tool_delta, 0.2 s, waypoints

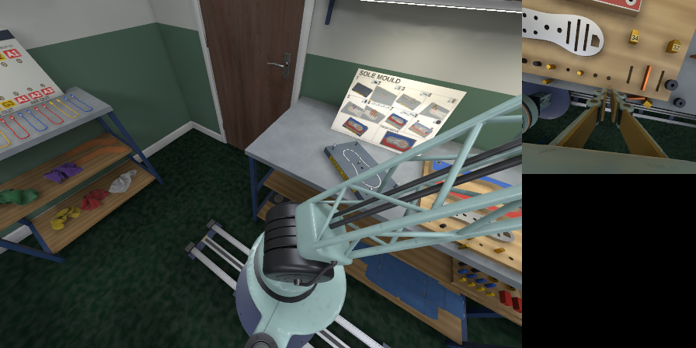R 785 536 81, 1 100 0, 86 0 -50, 8. Base. Camera 595, 0 77 63, 100 0 0

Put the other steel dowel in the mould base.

R510475472500500497492 B500500500
